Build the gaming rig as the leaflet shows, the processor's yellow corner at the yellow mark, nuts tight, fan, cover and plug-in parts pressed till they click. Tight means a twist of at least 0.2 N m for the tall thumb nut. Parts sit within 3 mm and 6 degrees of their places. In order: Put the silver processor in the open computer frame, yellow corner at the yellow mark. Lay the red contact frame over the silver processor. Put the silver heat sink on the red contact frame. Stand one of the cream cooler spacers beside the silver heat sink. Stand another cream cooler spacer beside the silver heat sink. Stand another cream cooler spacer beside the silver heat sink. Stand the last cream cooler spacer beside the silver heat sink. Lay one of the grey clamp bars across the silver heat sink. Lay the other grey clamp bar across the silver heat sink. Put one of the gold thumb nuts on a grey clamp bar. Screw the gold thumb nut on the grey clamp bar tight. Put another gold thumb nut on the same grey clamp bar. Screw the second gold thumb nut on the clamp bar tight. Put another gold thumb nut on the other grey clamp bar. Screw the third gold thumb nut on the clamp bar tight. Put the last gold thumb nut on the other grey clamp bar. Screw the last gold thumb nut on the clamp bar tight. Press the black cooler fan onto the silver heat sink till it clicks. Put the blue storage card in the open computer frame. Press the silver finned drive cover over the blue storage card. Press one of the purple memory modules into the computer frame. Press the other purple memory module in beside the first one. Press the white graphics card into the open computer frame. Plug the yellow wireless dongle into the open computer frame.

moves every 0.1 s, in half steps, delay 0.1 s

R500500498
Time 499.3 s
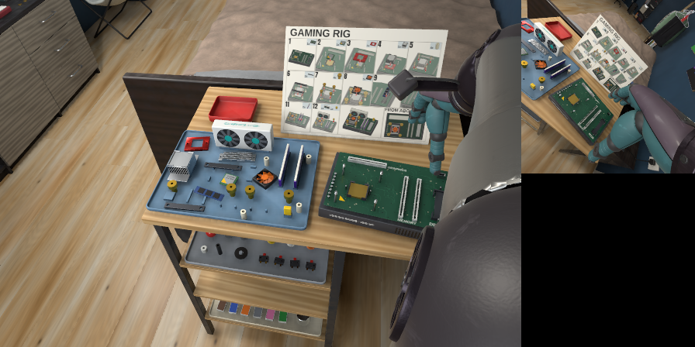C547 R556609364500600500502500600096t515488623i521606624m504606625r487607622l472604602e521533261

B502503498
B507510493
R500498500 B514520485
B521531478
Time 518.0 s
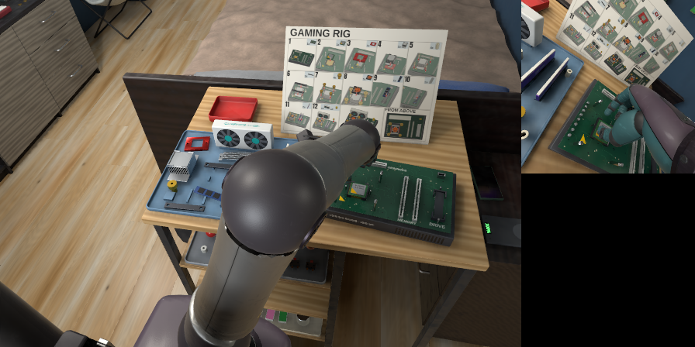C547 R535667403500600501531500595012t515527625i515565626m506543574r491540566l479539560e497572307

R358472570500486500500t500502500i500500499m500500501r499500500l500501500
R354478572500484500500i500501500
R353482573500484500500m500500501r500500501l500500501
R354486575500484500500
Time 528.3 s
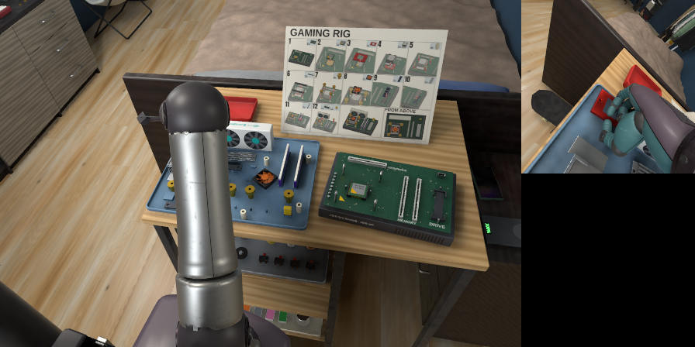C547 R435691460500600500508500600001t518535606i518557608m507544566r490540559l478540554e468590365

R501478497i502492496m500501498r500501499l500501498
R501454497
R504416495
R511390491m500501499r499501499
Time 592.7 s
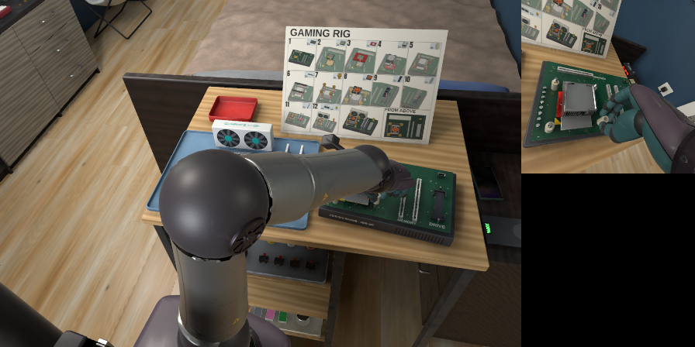C547 R550668384496600509576498565005t516536624i524557625m506555625r490542557l478541553e483569305

R499544498
R499530498
R499516498
hold
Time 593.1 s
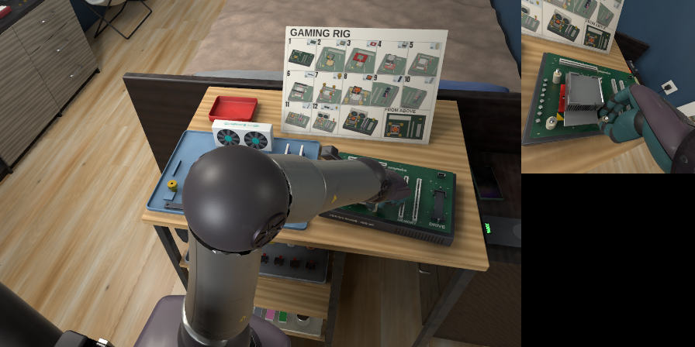C547 R550675384495599509576498565005t516536624i524557625m506555625r490542557l478541553e488570307

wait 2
Rt501503499i499498500m500498499
R499496498t499500500i500499500m500499500
R499484498t500498500i500502500m500502500
R499472498t500496500i500504500m500504500
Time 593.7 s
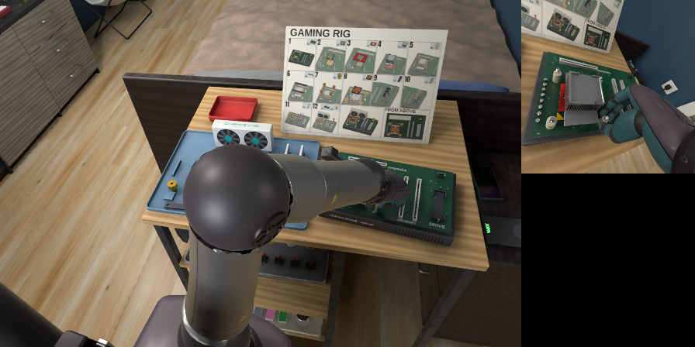C547 R550675384496600509576498565007t516535624i524558626m506556626r490542557l478541553e488570307

R499472498t500496500i500504500m500504500
Rt500498500m500503500
Rt500499500m500504500r500500502l500499502
Rr500497504
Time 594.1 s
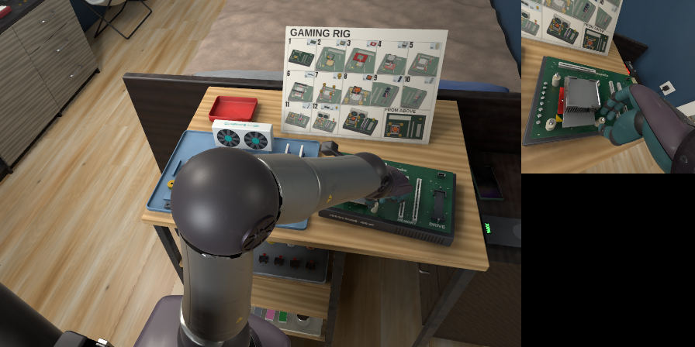C547 R550672384496600509576498565014t515532624i524562625m506560626r490542557l478541553e486569306

Rr500498506l501497503
Ri499501500l501498503
R500488500t499495500i499505500m500504500r500500504l501499503
R500468500
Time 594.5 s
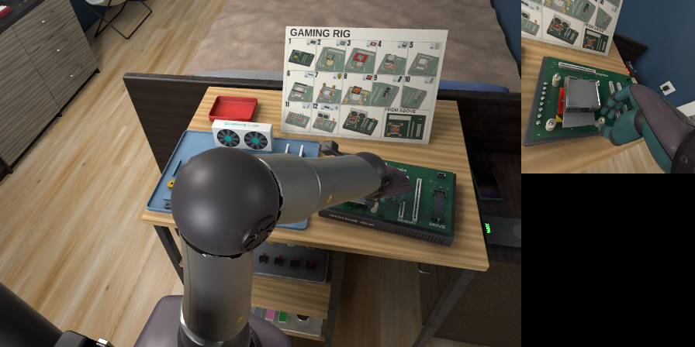C547 R550672384496600509576498565016t516531624i524563625m506563626r490540563l479538556e486569306

R493442504500498500500r500500502l500500502
R480422510500496500500
R451424527500490500500r500500501
R418446545497482499500l500501501
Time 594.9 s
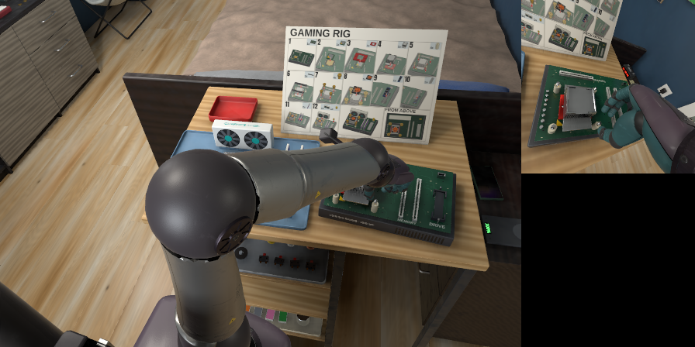C547 R548662385496600509575498566025t515527624i523567625m506567626r490540565l479538559e480568305

R392472561497476499500
R380492568496472498500
R378502569496472498500
R377506570496472498500
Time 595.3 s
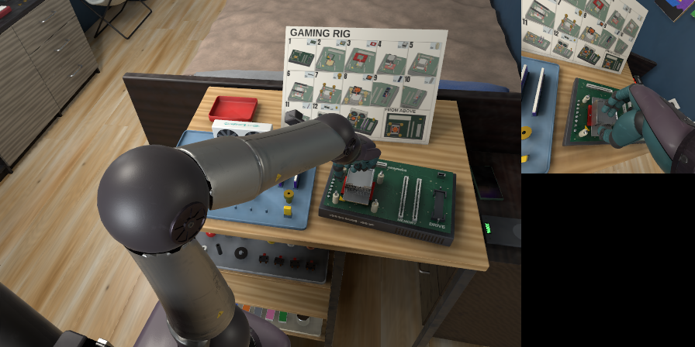C547 R531657395496600506566498575025t515527624i523567625m506567626r490540566l478539560e470567306

R377510570497472499500
R377514570497472499500
R378520569497472499500e565504514
R381524570498472497500e575506527
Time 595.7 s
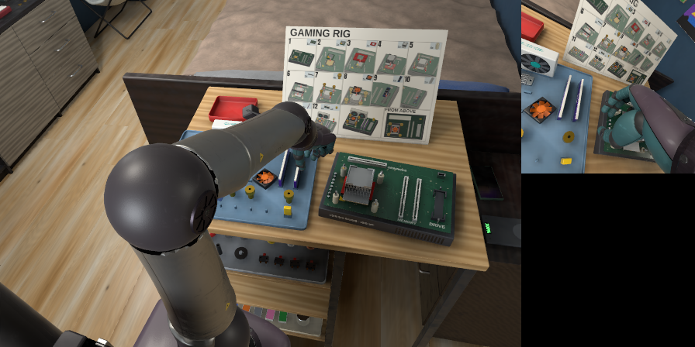C547 R510659407496600503553499585025t515527624i523567625m506567626r490540566l478539560e471567306

R381528570498472497500
R383532569498472497500
R382540567499472498500
R385550565501474497500
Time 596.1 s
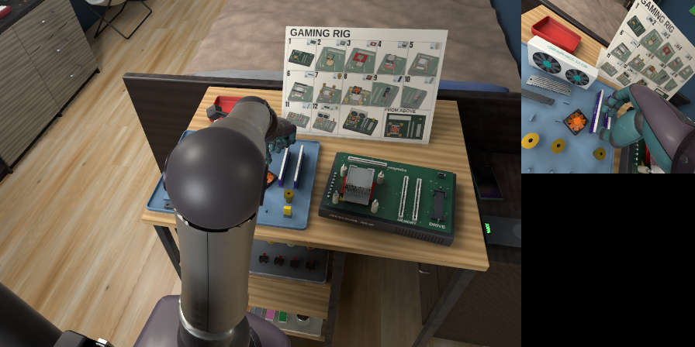C547 R490664419498600501538500592025t515527624i523567625m506567626r490540566l478539560e483569313

R391562559501476497500
R403574552500478496500e525532607
R423578540499482498500e517534597
R452574525
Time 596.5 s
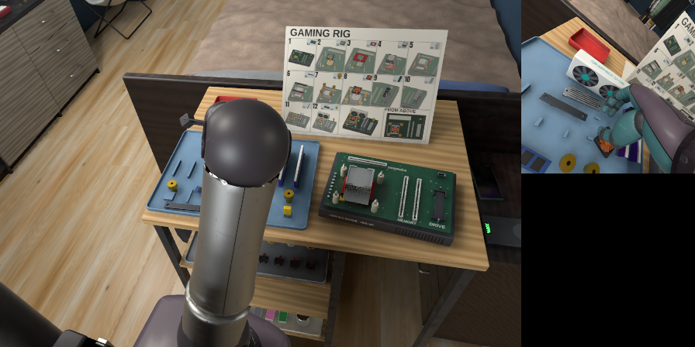C547 R472675429500600500525500597025t515527624i523567625m506567626r490540566l478539560e489573329

R475554513500494500500
R490530503
R497510499
hold
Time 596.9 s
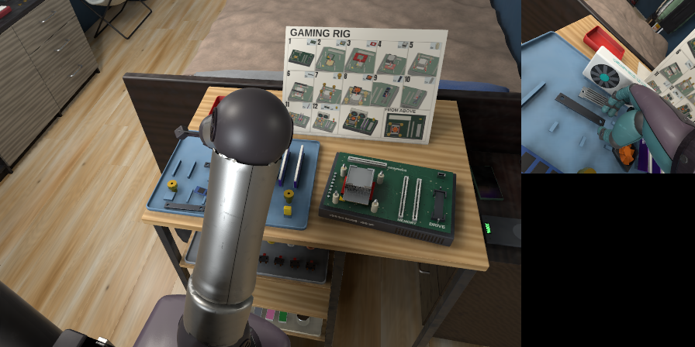C547 R467684432500600499521501598025t515527624i523567625m506567626r490540566l478539560e490577340

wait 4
R503498498
hold
R503498498
hold
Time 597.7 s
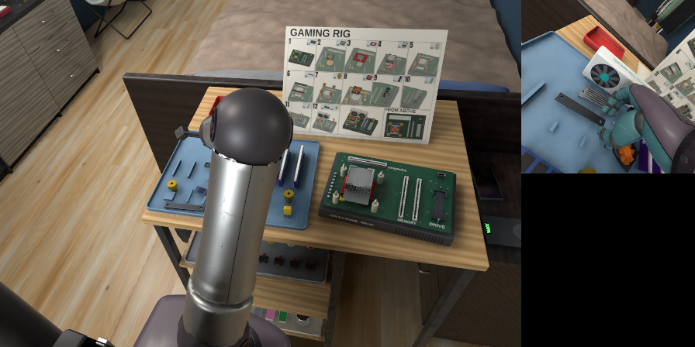C547 R468684432500600500521500598025t515527624i523567625m506567626r490540566l478539560e490577340

hold
R502510499
R502520499
R502526499500498500500
R499524498
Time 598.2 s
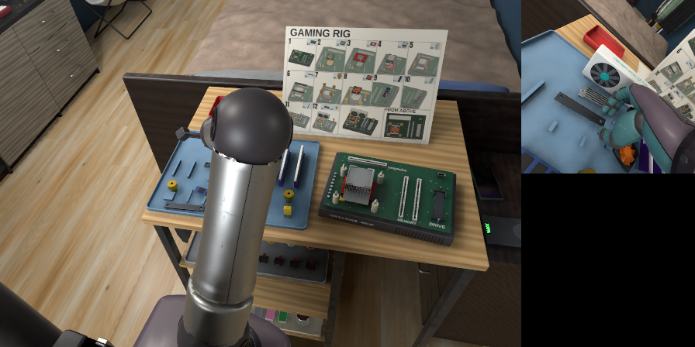C547 R468685432500600500521500598025t515527624i523567625m506567626r490540566l478539560e490577341

hold
R499506498
hold
hold
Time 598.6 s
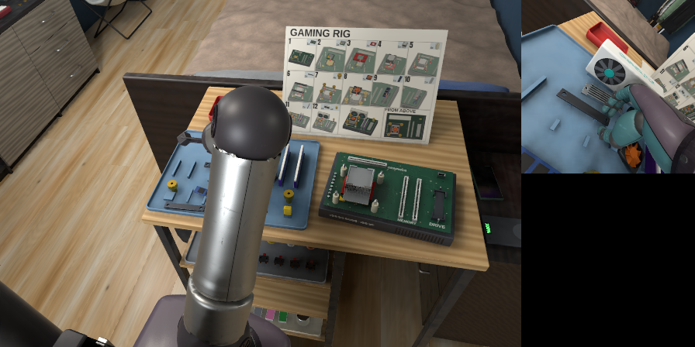C547 R468689432500600499520500598025t515527624i523567625m506567626r490540566l478539560e490578343

Rt500504500i500495500m500494500
hold
Ri500495500m500494500
Rt500503501i500494500m500494500
Rt500503501i500495500m500494500
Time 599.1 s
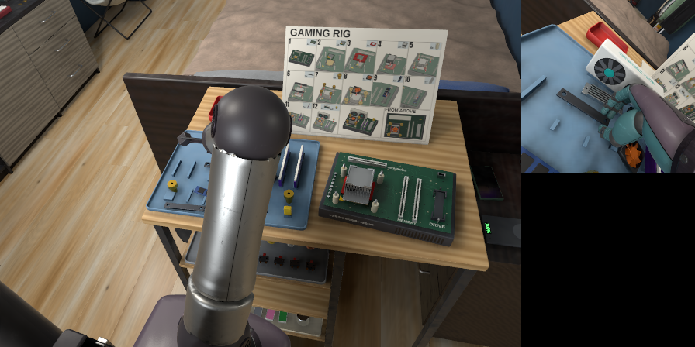C547 R468689432500600500520500598016t515530624i523562626m506561626r490540566l478539560e490578343

Rt500499500i500494500m500499499
Rt501505498i500498499m500497498
Rt501513496i499495498m499495497r500500498l501500498
Rt502519494i499493497m499492497r500500497
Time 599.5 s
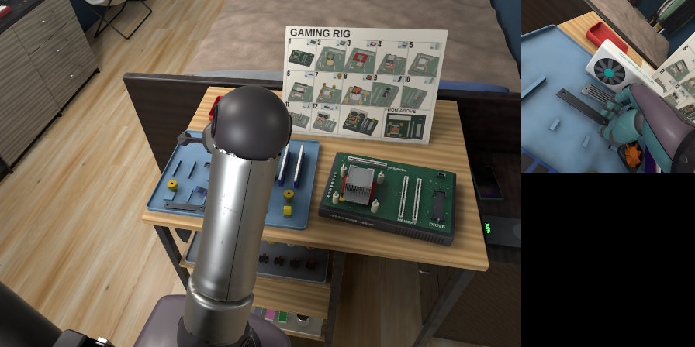C547 R468689432500600500520500598014t515529625i524558626m507558625r490540566l478539560e490578343

Rl501500497
Rr500500497
R501494497i498492497m500491496r500500497l501500497
R501490497r500500497
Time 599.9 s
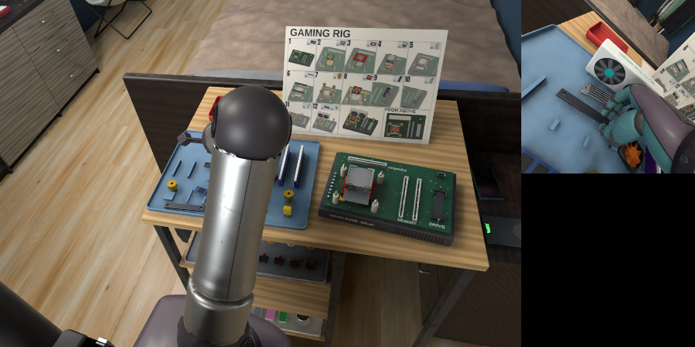C547 R468689432500600500520500598011t515532624i524558626m506558626r490540563l479539557e490578343

R501482497
R501480497t502518494r500501497l500500498
R502484499i499491497l500500498
Rr500501497
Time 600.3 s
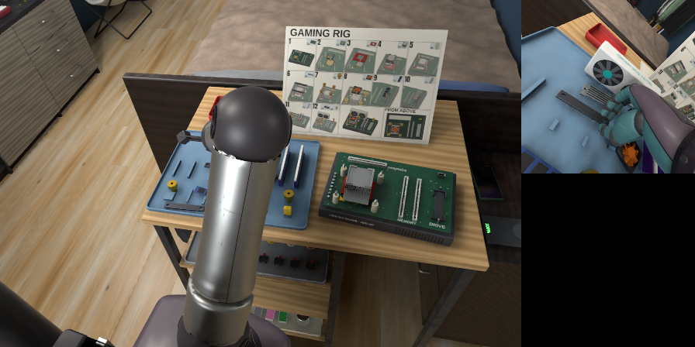C547 R468687432500600500520500598011t515532624i523558625m507558625r490540560l479539554e490578341

R502496499t501519494l500501498
hold
Rr499501499
hold
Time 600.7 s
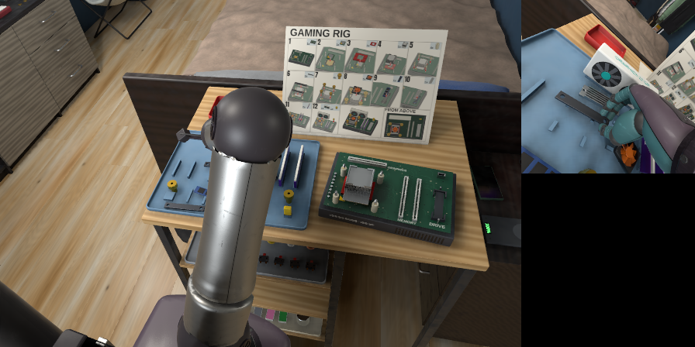C547 R468686432500600499520500598011t515532624i524558626m507558625r490541557l479540551e490577341

R501488497t502519494m499491496r500502499l500501500
R502468496
R513438494
R527408491501502502500e512480434
